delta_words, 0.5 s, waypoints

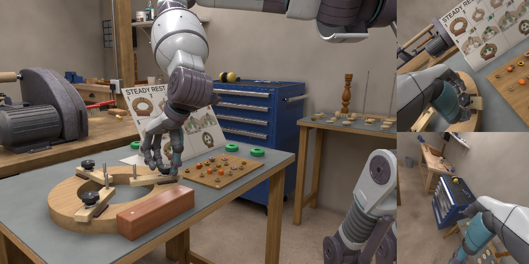R 532 -201 1515, 0 100 0, -5 0 100, 119, tips 21 -14 152, 30 130 154, 6 130 155. L -93 293 801, -1 100 0, 75 1 -66, 50, tips 21 -22 153, 33 -93 154, 9 -93 154. Base. Camera 373, 0 24 97, 100 0 0

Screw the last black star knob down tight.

R right 1 away 1m500500500 L away 1 ccw 58t500500500i500499500m500500500
